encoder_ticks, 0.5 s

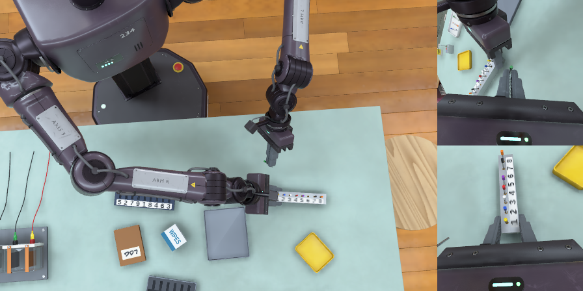R joints 81 -4 -109 55 -28 0 -86, 620 199 20, 35 56 -75, 85 -53 0, 30. L joints 20 70 -31 118 -43 -17 15, 523 227 74, 58 -38 -72, -79 -6 -61, 2. Torso joints 731. Base. Camera 585 13 1332, -14 8 -99, 48 87 1
2972,2003,812,2673,1724,2048,1069,30,2272,2847,1692,3385,1561,1851,2223,2,731,0,0,2048

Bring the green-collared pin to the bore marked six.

2970,2004,811,2676,1729,2045,1068,1,2401,2689,1715,3094,1443,1902,2509,0,733,0,0,2048
